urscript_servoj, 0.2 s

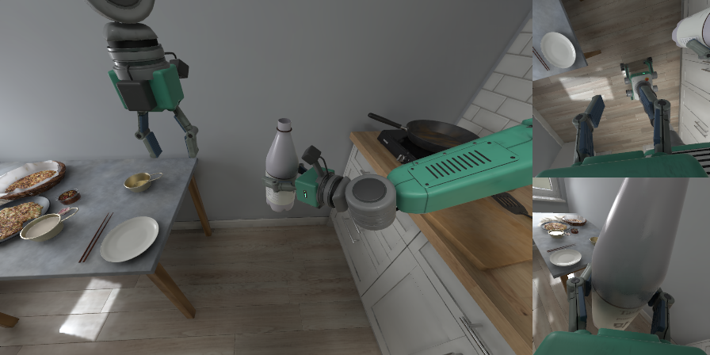R joints 107 35 57 131 -9 45 -68, 495 -28 378, 68 68 -26, 71 -71 0, 70. L joints 150 24 45 108 -40 -69 53, 427 169 489, 1 0 -100, 0 -100 0, 56. Torso joints 413. Base. Head 0 40. Camera 129 0 676, 76 0 -65, 0 -100 0
servoj([1.8603, 0.6191, 0.9984, 2.2786, -0.1576, 0.7899, -1.1883]) # right
rq_move(101) # right
servoj([2.6256, 0.4136, 0.7920, 1.8932, -0.6956, -1.2122, 0.9232]) # left
rq_move(131) # left
set_torso([0.413])
set_base([0.000, 0.000, 0.0000])
set_head([0.0004, 0.6990])

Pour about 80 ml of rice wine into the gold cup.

servoj([1.8621, 0.6205, 0.9982, 2.2783, -0.1562, 0.7869, -1.1883]) # right
rq_move(112) # right
servoj([2.6236, 0.4111, 0.7920, 1.8899, -0.6953, -1.2141, 0.9223]) # left
set_base([-0.018, -0.012, 0.0589])
set_head([0.0027, 0.6991])
